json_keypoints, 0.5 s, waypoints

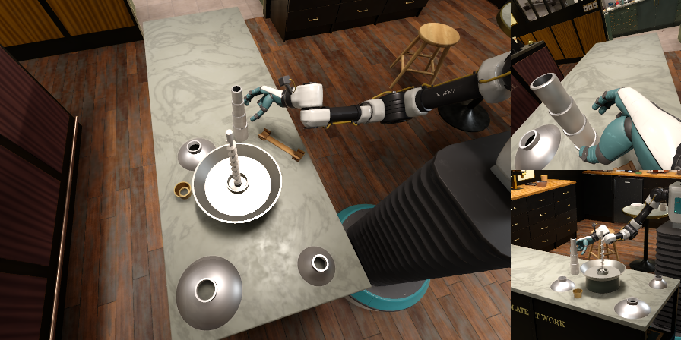R 565 -512 913, 79 5 -62, 6 -100 0, 66, tips 15 6 125, 24 87 125, 7 88 125, -10 40 66, -22 39 59. Base. Camera 689 74 1537, -11 -48 -87, -97 25 -1
{"arm": {"points": [471.0, -518.1, 987.1, 562.6, -469.0, 913.2, 568.0, -555.0, 913.0], "thumb": [15.1, 6.4, 124.6], "index": [23.8, 87.3, 125.5], "middle": [6.5, 87.7, 125.3], "ring": [-9.8, 39.8, 65.8], "little": [-21.6, 38.9, 59.4]}, "base": [0.0, 0.0, 0.000]}

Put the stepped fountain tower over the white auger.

{"arm": {"points": [523.7, -513.4, 962.2, 615.9, -472.5, 888.4, 620.2, -542.4, 888.2], "thumb": [15.2, 14.7, 124.6], "index": [23.8, 78.7, 125.5], "middle": [6.5, 78.3, 125.4], "ring": [-9.8, 40.0, 66.5], "little": [-20.6, 38.8, 59.4]}, "base": [0.0, -0.1, 0.000]}
